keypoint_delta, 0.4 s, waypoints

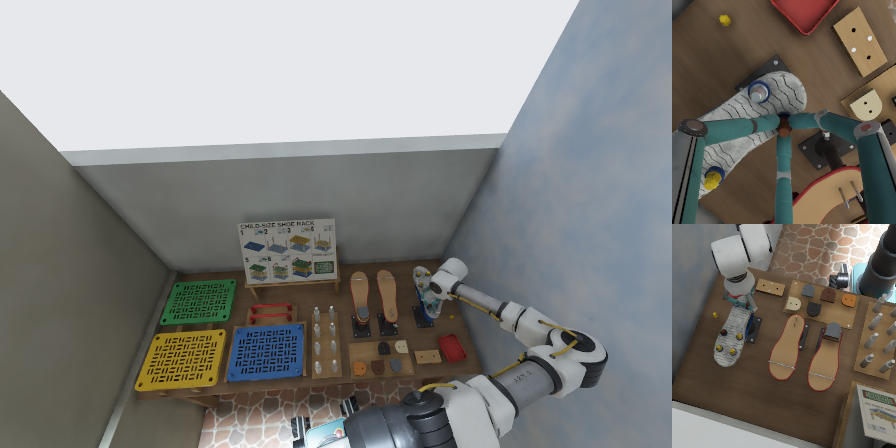R 408 1083 464, 0 100 0, -89 0 -45, 10, tips 0 -11 198, 10 6 199, -10 6 199. Base. Camera 2033, 0 75 66, 100 1 0

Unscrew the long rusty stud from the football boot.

R500500501474499505526499492t500509497i488492495m512494495 B500500500
